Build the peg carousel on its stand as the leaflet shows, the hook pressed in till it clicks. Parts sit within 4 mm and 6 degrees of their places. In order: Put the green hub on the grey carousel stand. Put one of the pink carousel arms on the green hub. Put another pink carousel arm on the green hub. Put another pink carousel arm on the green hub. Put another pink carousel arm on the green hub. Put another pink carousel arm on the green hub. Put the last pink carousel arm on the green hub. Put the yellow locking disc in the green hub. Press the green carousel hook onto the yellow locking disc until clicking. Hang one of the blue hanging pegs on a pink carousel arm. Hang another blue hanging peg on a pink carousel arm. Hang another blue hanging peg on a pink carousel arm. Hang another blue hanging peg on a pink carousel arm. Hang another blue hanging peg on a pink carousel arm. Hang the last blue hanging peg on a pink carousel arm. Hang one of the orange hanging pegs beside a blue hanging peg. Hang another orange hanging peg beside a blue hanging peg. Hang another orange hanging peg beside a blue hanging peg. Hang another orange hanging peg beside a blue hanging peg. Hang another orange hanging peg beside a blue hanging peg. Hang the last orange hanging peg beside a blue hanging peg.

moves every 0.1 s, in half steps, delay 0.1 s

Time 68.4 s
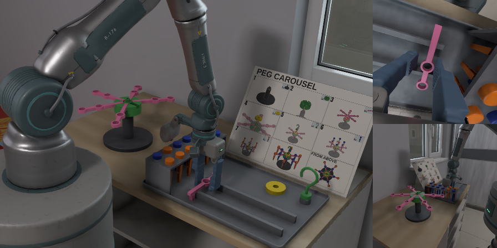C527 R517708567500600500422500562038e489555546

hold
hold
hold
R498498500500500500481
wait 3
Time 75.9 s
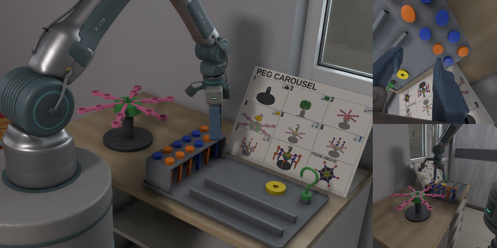C527 R534682598509599505500495600067e482550549

R608544430501458506500
R606548431501458506500
R599554436499460508500
R585558442499466506500
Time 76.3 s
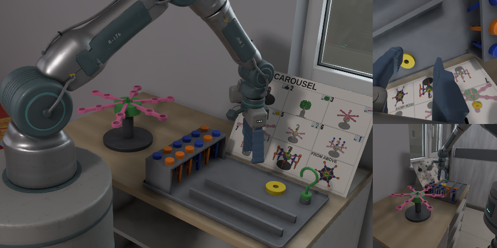C527 R558692583500600507470493595067e500565542

R558556461500480502500
R528546479
R507524493
hold
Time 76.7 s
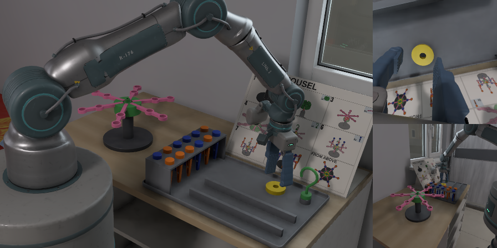C527 R569704576497600507459492591067e507576540

R498496500
hold
hold
hold
R496496501
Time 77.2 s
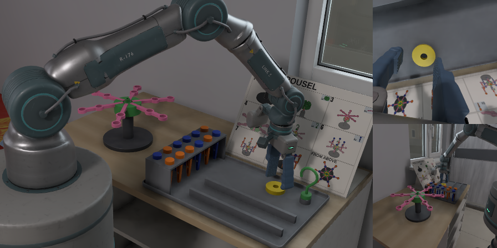C527 R570704576497600507459493591067e507576540

R494496501
hold
hold
R498498500
R498510502
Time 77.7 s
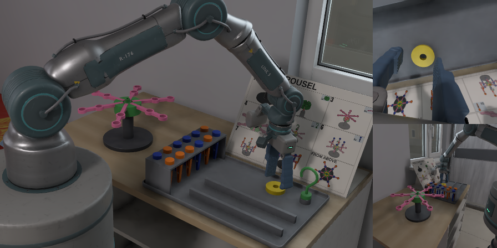C527 R569704576497600507459493591067e507576540

R495524503
R496532501
R498530500
R498516498
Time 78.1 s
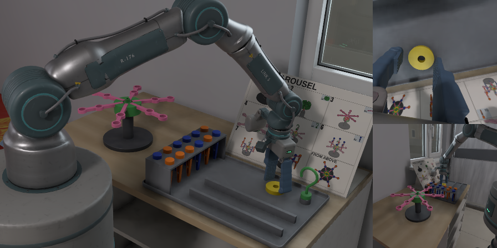C527 R569710577497600506459493591067e508581541

hold
hold
hold
hold
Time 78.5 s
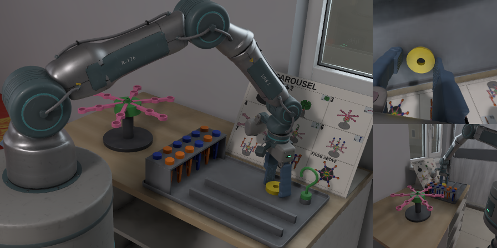C527 R569711577497600507459493591067e508581541

R498498500500500500481
hold
hold
hold
hold
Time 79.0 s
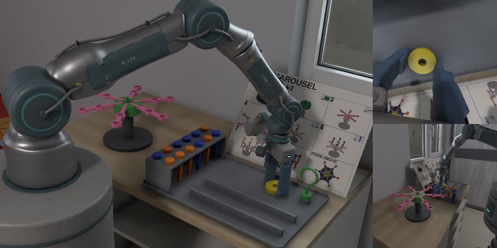C527 R569711577497600507459493591054e508581541

hold
R498478498
R498448500
R484426507500496500500
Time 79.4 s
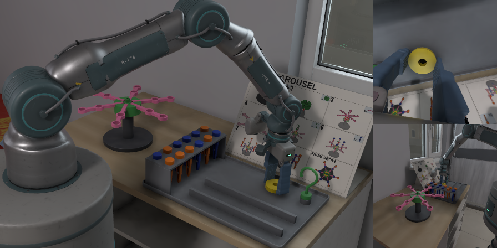C527 R569707577498600507459493591054e507578541

R458424521500490498500
R430428538501482496500
R406434550501474496500
R390440560503470496500
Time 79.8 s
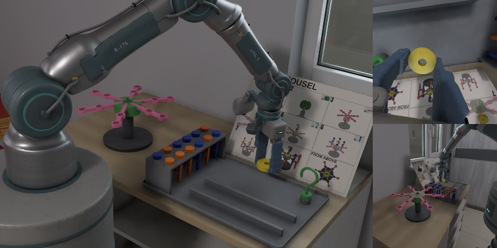C527 R556692584499600507448494585054e497562544

R385446563505470497500
R383450563505470497500
R383454563505470497500
R383458565504470499500
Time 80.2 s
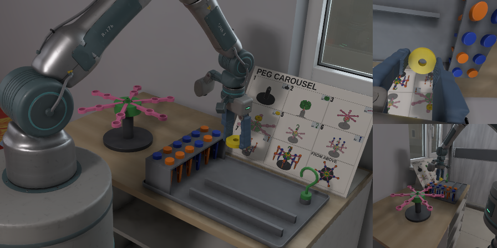C527 R532682598501599510430494571054e481548548

R381460566504472499500
R380462568505470497500
R379464566507470497500
R381466566506470499500
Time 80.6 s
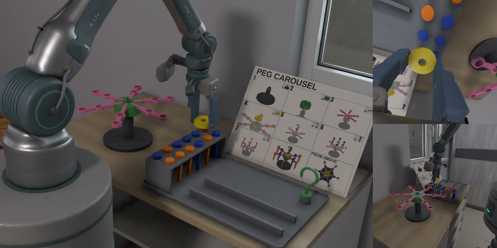C527 R507674612502599513416494554054e465540552

R381468566506470499500
R380470568506470499500
R378474568506470499500
R378476570506470501500
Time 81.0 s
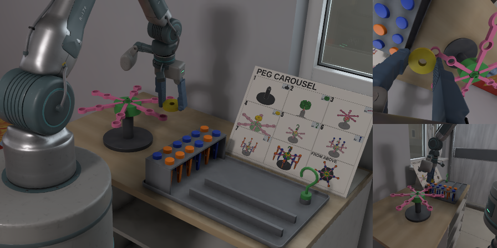C527 R481668626500599517406494534054e451536555

R378482570506470501500
R382490569506472501500
R390500562506478501500
R416514548506486501500
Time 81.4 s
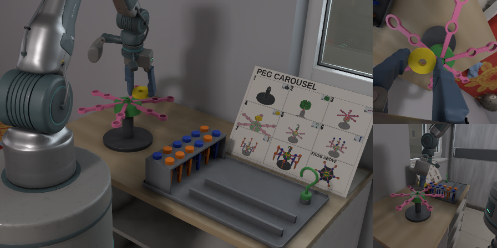C527 R456667640497598520401494515054e440537561

R452528528
R482528511502498502500
R496516501
hold
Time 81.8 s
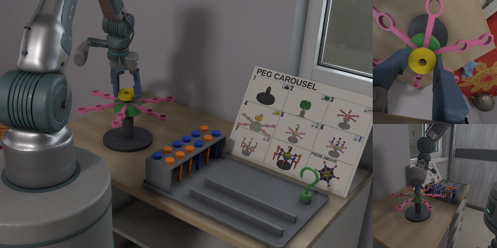C527 R449672644496598521401493512054e438540565

hold
R500496498
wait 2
R503498496
hold
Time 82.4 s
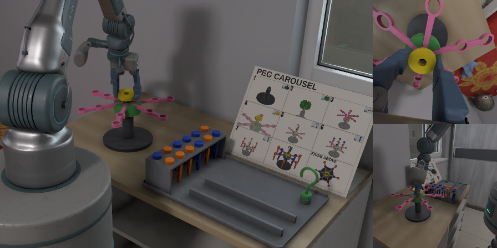C527 R449672644496598521401493512054e438540565

hold
hold
R500498498
R501502496498500498500
R503506494
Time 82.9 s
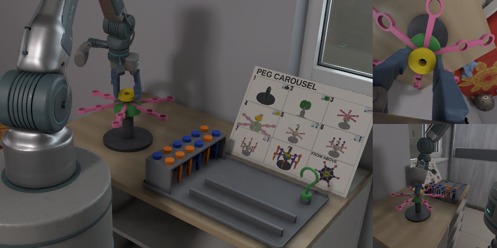C527 R450672643496598521401493512054e438540565

R501508494498500498500
R501506496
R500504500
R502500502
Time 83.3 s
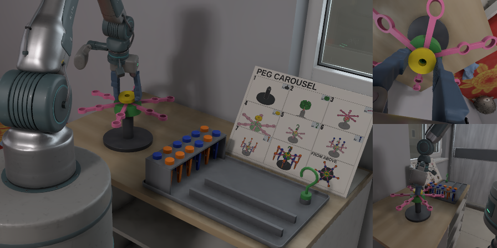C527 R450674643497598520401495512054e438541567

R502500502491500503500
R500502500479500502500
R500504498473500503500
R501504494473500503500
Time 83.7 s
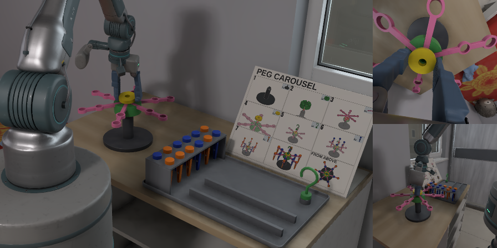C527 R450675644496599510401495513054e438545571

R501504494481500503500
R501506496
hold
R500500498
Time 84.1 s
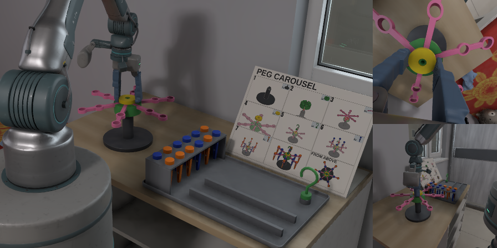C527 R450676643494600499401495513054e439548574

hold
hold
R500498498500500500513
hold
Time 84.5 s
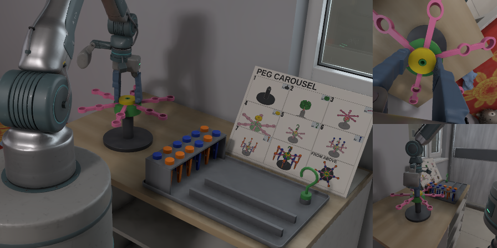C527 R450677643495600499401495513054e439549574

hold
hold
R500496498
R498476498
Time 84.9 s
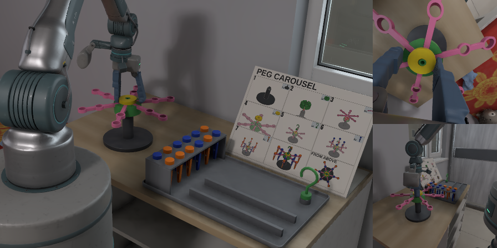C527 R450676643495600499401495513067e439548574

R500454498
R519444485502498500500
R544452467500492500500
R576462447500484500500
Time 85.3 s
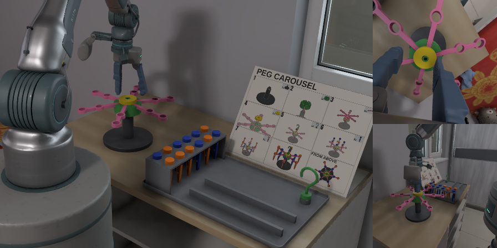C527 R454667641495600500401495511067e440543568

R599472434500478500500
R611480426500476500500
R613488423500476498500
R613492423498474498500
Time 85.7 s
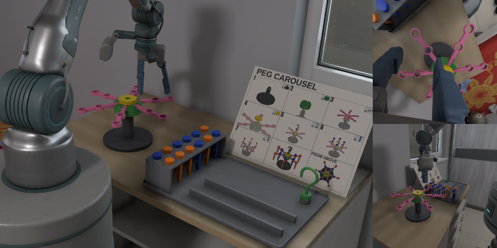C527 R477663626495600500400495494067e450538559

R613494423498474498500
R613496425500476498500
R613498425500476498500
R613500425499474496500
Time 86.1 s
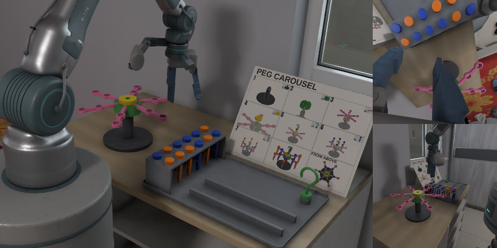C527 R501662611496600499403496476067e460537551

R615502425499474496500
R613504425500474498500
R613506425500476498500
R613506426501476496500
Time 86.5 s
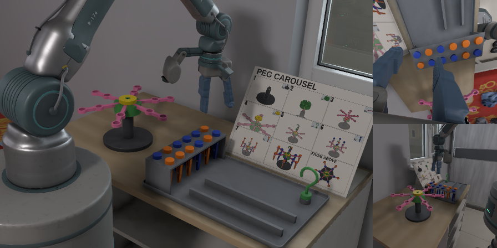C527 R525663595497600499409497458067e472540545

R613508426501474496500
R613510426500474498500
R613512426500476498500
R613514426501476496500
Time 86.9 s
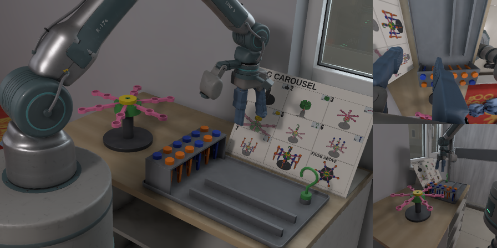C527 R550666580498600500419498442067e485546538

R611514426501474496500
R611518426501474496500
R610522428501476496500
R606530431501478496500
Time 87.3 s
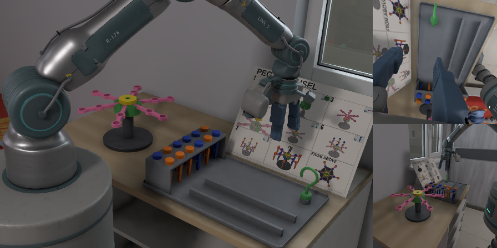C527 R574670564499600500431499427067e499557531

R596534438500482498500
R569538455498490498500
R539538474
R514524490
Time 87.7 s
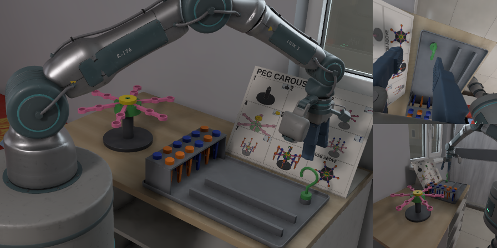C527 R589678554499600500438499422067e509570527

R503508496
R498498500500500498500
hold
hold
hold
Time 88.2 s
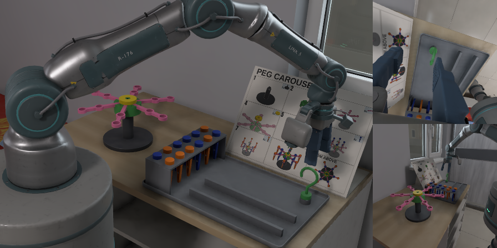C527 R590679554500600500438500422067e509571527

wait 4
R496496499
R494496499
hold
hold
hold
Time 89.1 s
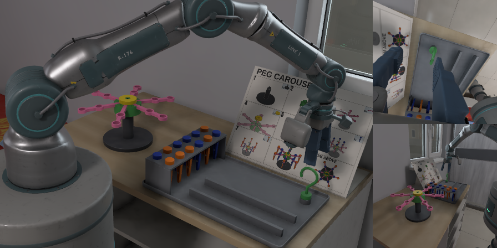C527 R590679554500600500438500422067e509570527

R496518499500500500460
R494540499500502500460
R494564499500502500460
R496572499500500500465
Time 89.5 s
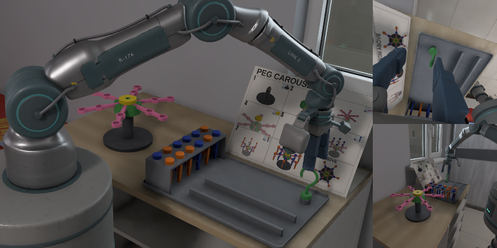C527 R589687554500600500437500422038e511575528

R498572500
R498562500
R500550500
R500538502
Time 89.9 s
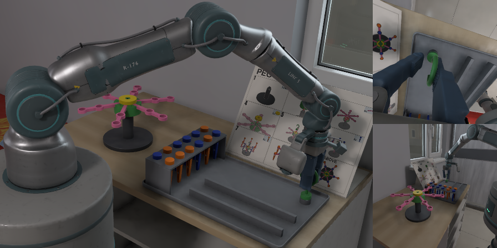C527 R590702554499600500437499422026e514584529

R500520502
hold
hold
R496496497500500498474
hold
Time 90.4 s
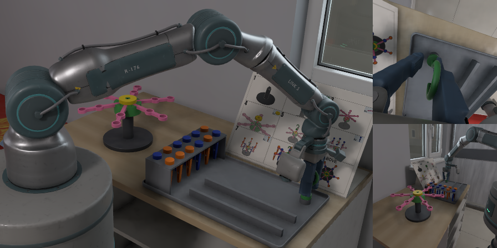C527 R590704554500600500437500422026e515586530

hold
hold
R498492500
R498464500
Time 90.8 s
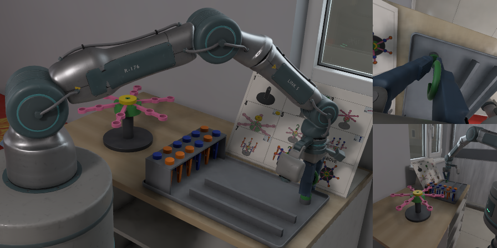C527 R590704554500600500437500422006e515585529

R493432503
R473420516
R446428531
R420438551
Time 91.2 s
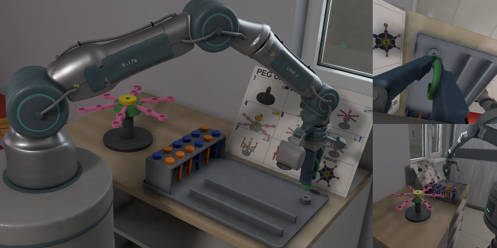C527 R587692556501600500437501422006e509573530

R404444562
R394450569
R390454570
R388458570
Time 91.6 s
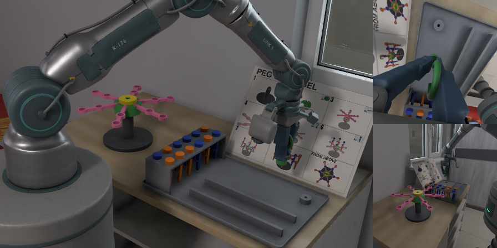C527 R566681570501600500437501422006e496556537

R390462570
R390464570500498502500
R390464572
R387466574
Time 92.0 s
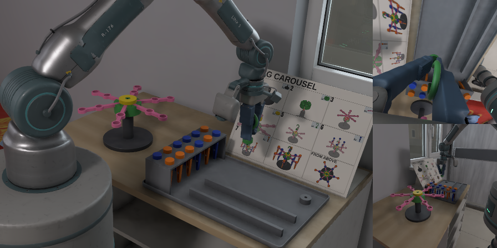C527 R543674585501600499438500422006e482546543

R388468572
R388470572
R387472574
R387474574502498502500
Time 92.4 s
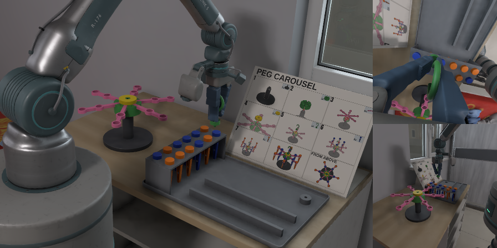C527 R520667600501600500438500422006e468539549

R387474574
R387476574
R387478574
R387480574
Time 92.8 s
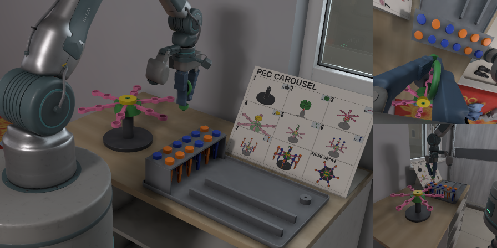C527 R496663615501600500438500421006e455537554

R387482575
R387488575
R389494574500498500500
R399502567
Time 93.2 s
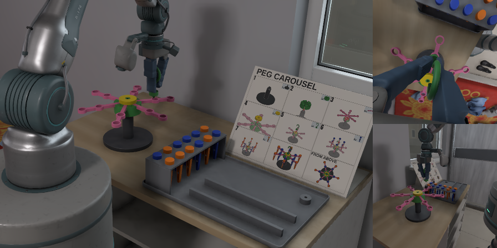C527 R472660631501600500439500421006e444538561

R413510558
R443526537
R473534517
R493524503
